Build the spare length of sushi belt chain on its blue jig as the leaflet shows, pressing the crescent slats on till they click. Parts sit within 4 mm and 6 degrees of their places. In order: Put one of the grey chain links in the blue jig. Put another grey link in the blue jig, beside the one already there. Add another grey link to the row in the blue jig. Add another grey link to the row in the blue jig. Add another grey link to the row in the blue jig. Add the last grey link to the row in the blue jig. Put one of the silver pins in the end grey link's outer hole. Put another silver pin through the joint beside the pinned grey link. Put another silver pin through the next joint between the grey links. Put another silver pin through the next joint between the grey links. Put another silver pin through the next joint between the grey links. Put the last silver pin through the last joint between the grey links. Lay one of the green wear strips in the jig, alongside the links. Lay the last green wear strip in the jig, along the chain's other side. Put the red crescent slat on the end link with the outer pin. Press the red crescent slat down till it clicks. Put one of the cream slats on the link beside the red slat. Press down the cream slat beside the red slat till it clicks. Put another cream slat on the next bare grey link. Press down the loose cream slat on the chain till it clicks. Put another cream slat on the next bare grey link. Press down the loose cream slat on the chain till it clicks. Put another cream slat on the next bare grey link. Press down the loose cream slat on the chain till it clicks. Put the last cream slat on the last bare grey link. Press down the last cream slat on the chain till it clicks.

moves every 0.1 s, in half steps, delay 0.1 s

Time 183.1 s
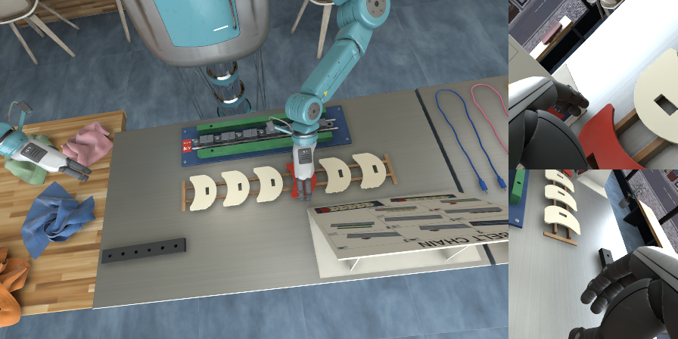C567 R363645313500600500586500449027t515526624i523568625m506568625e324568385 L516675311500600500490500600096t515521618i521385619m505385621e556609393

L500522500
L500516500
L500510500
hold
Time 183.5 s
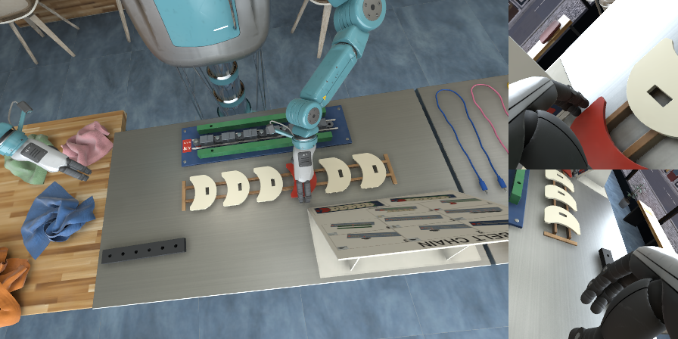C567 R363645313500600500586500449027t515526624i523568625m506568625e324568385 L516680311500600500490500600096t515521618i521385619m505385621e554611394

hold
hold
Lt500496502i500507504m500505503
hold
Lt500497502i500509504m500505503
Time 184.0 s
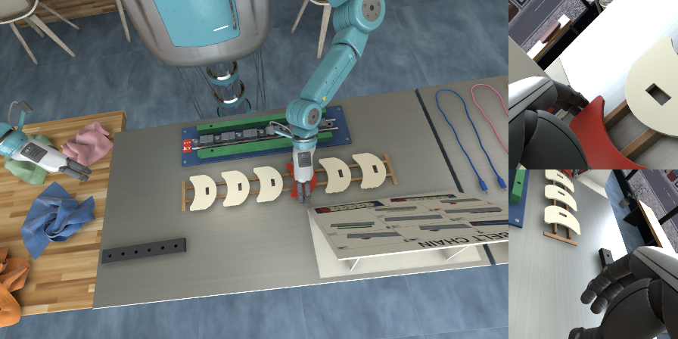C567 R363645313500600500586500449027t515526624i523568625m506568625e324568385 L516680311499600500490500600096t515519619i521388621m505388622e554611394

Lt500497502i500503501m500505502
Lt500501499m500505502
Lm500505501
Lm500504501
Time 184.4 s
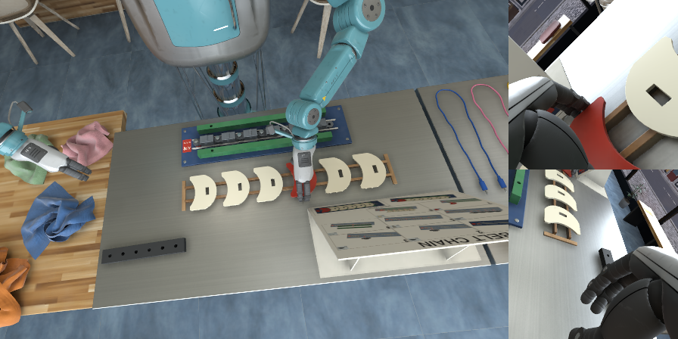C567 R363645313500600500586500449027t515526624i523568625m506568625e324568385 L516680311499600500490500600096t515519619i521391623m505394625e554611394

Lm500501500
Lt500496502i500503501
Lt500492503i500506502m500502500
Lt500489504i500507503m500504501
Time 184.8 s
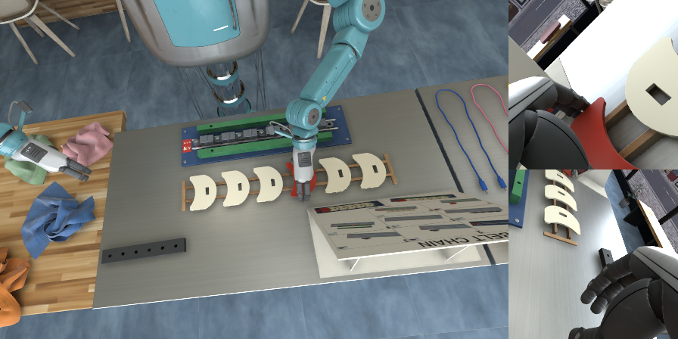C567 R363645313500600500586500449027t515526624i523568625m506568625e324568385 L516680311500600500490500600096t515518619i521392623m505395625e554611394

Lt500492502
Li500508503m500505501
Li500509503
L500498500
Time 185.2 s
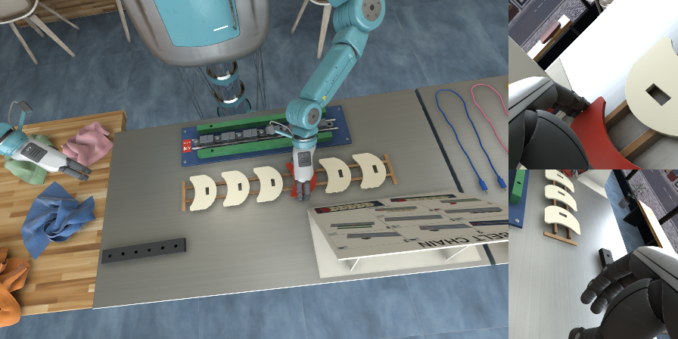C567 R363645313500600500586500449027t515526624i523568625m506568625e324568385 L516680311499600500490500600096t516516620i521391623m505394625e554611394

L500492500
L500478500
L498458500
L485444507
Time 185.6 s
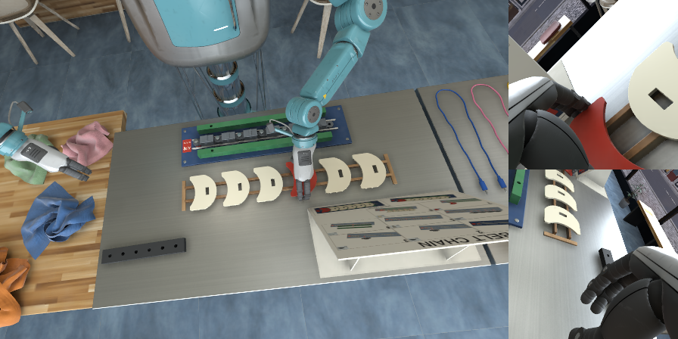C567 R363645313500600500586500449027t515526624i523568625m506568625e324568385 L516675311499600500490500600096t516516621i521391623m505394625e556609394

L464436515
L441446527t498495502i500509503
L422468535
L408488541
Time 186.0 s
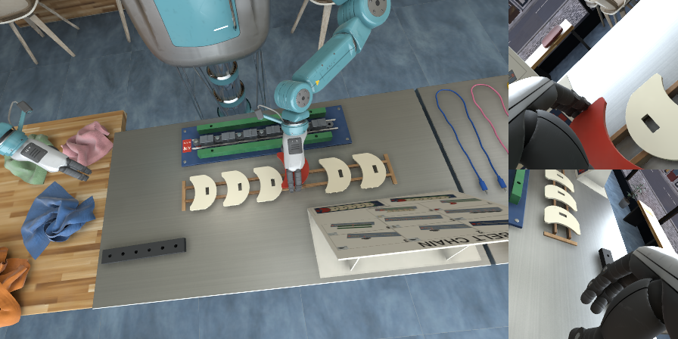C567 R363645313500600500586500449027t515526624i523568625m506568625e324568385 L505664317499600500490500600096t515518620i521393623m505395625e555610393

L403498543
L403500545e449526487
L405500545
L403498543
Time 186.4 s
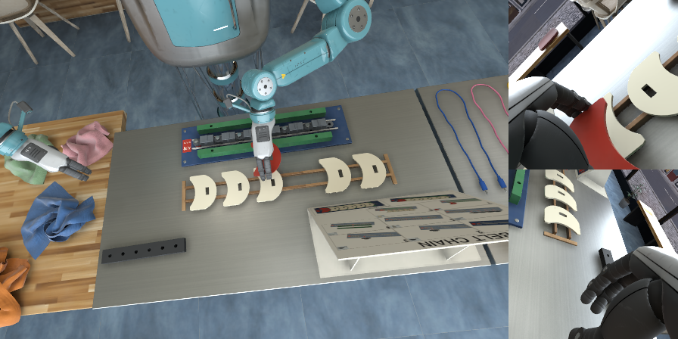C567 R363645313500600500586500449027t515526624i523568625m506568625e324568385 L485664326499600500490500600096t515517621i521392623m505395625e544616391

L403502545
L403500543
L405500545e427520491
L405500543t500494501i499508502e425516491
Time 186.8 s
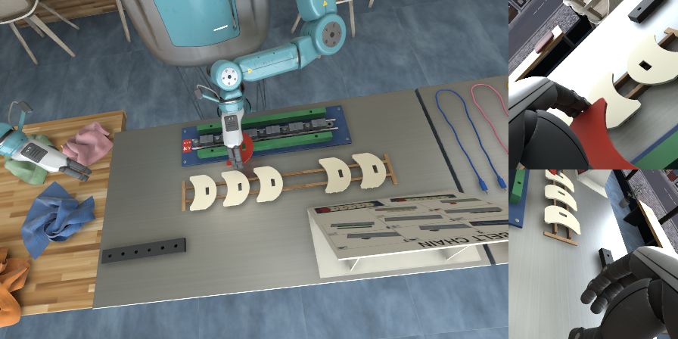C567 R363645313500600500586500449027t515526624i523568625m506568625e324568385 L464664335499600500490500600096t515517621i521392623m505395625e530621390

L405500543e420516496
L405502543e417514502
L407506543e417510506
L420516537e429508509
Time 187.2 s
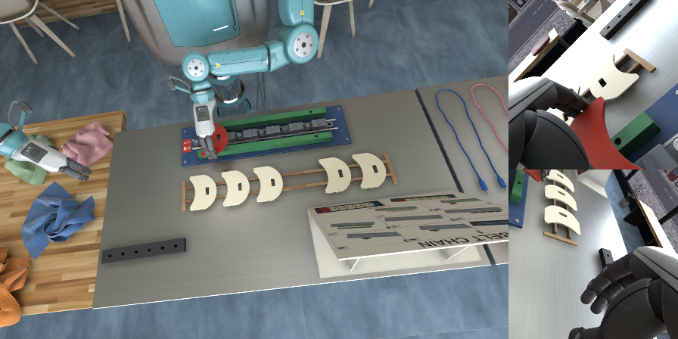C567 R363645313500600500586500449027t515526624i523568625m506568625e324568385 L445665344500600500490500600096t516517621i521393623m505395625e513624390

L443532527e449504507
L466532515e474500502
L487518507e490498497
hold
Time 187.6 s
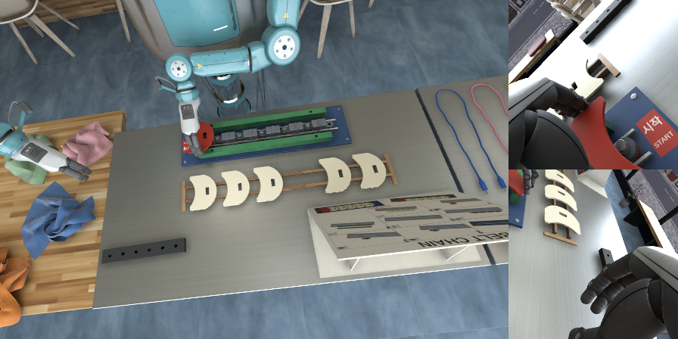C567 R363645313500600500586500449027t515526624i523568625m506568625e324568385 L436670348500600500490500600096t516517621i521393623m505395625e505624391

hold
hold
L500504498500502500500
L500508498502502502500
L502512498t498495501
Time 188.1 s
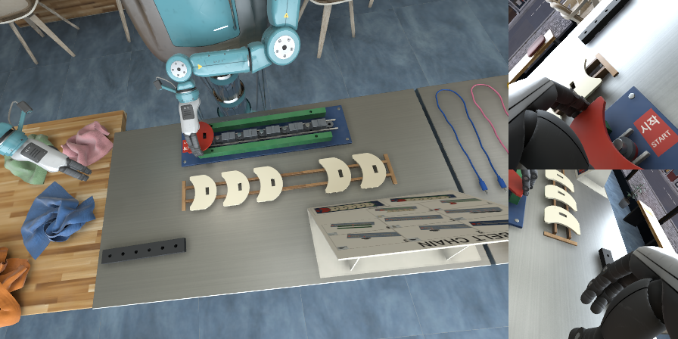C567 R363645313500600500586500449027t515526624i523568625m506568625e324568385 L436670348500600500491500600096t516517621i521393623m505395625e506624391

L502512498
L500512500
L500512502
L500508502
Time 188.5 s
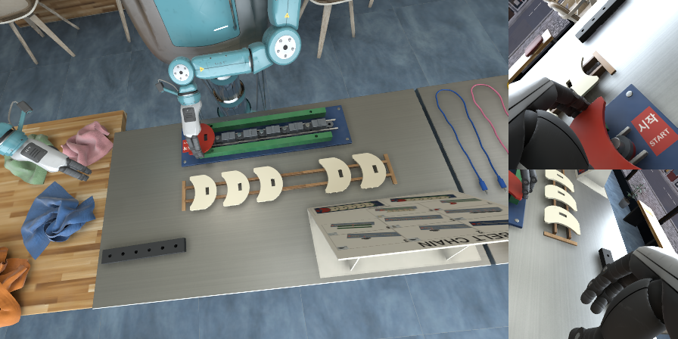C567 R363645313500600500586500449027t515526624i523568625m506568625e324568385 L436673348499600500491499600096t515516620i521392623m505394625e506625391

hold
hold
Lt500498501i500504502m500503501
Lt500501500i500501500m500501500
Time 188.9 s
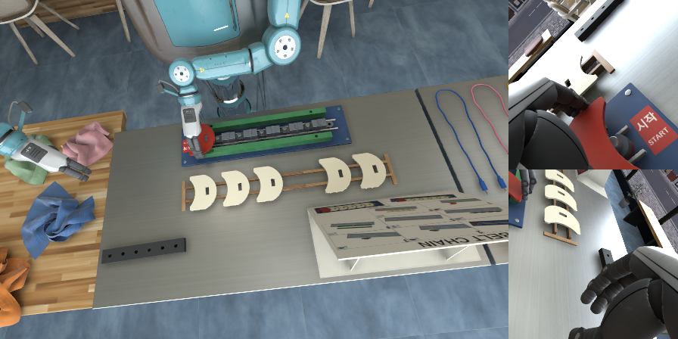C567 R363645313500600500586500449027t515526624i523568625m506568625e324568385 L436673348499600501491499600096t514516620i521392623m505394625e506625391

Lt500501499i500500499m500499500
Lt500501499i500498498m500498499
Lt500501499i500494497m500498499
Lt500502499i500496497m500498499
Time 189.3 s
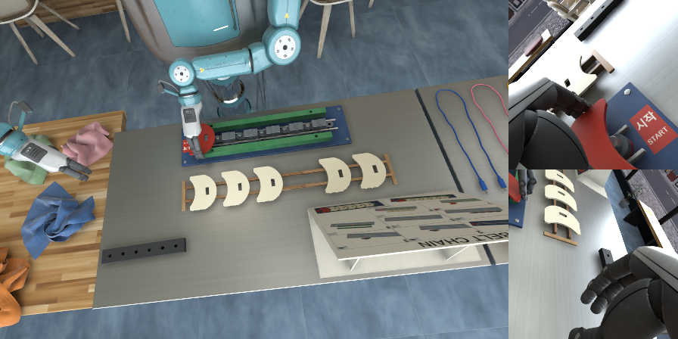C567 R363645313500600500586500449027t515526624i523568625m506568625e324568385 L436674348499600501491499600096t515520619i521392623m505392624e506625391

Lt497502498i500494495m500497498
Lt500501499i500493495
Lt501499500i500496496m500496498
Li500499499m500496497
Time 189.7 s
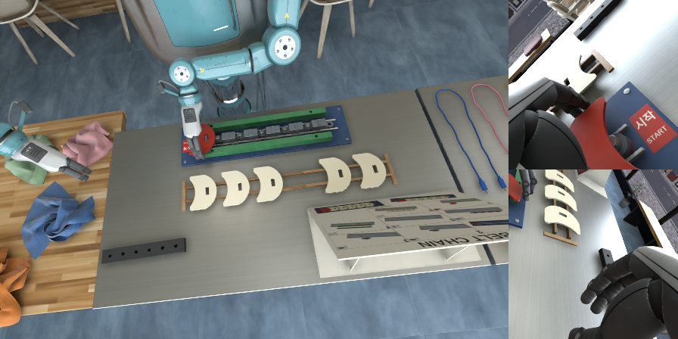C567 R363645313500600500586500449027t515526624i523568625m506568625e324568385 L436674348499600501491499600096t513521618i521387620m505389623e506625391

L501490494i500501501m500497498
L503474486
L511470467500500498500
L522484438
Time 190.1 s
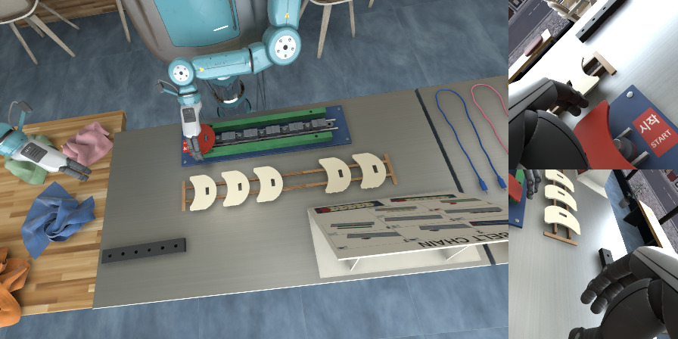C567 R363645313500600500586500449027t515526624i523568625m506568625e324568385 L437670346499600501491499600096t515520618i521386619m504385620e507624389

L523502426498500498500
L520518438
L512526461e501490486
L506528482
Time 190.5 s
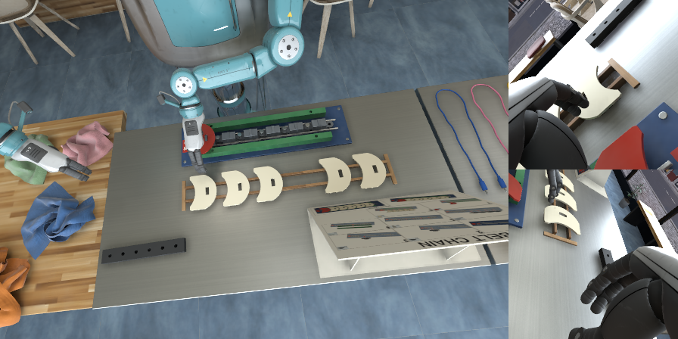C567 R363645313500600500586500449027t515526624i523568625m506568625e324568385 L441671334500600500491500600096t515520618i521386619m504385620e507621386

L502528496
L504538500t501498501
L506540503
Lt503496502
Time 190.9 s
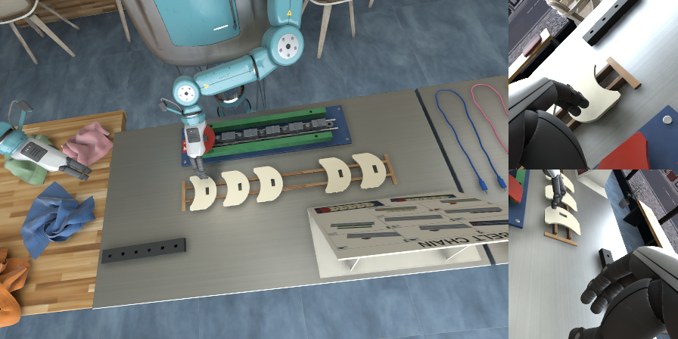C567 R363645313500600500586500449027t515526624i523568625m506568625e324568385 L441673331499600503492496600096t513524617i521386619m504385620e506620384

Lt504495502
Lt504494502
Lt504493502
L508530505t505493502
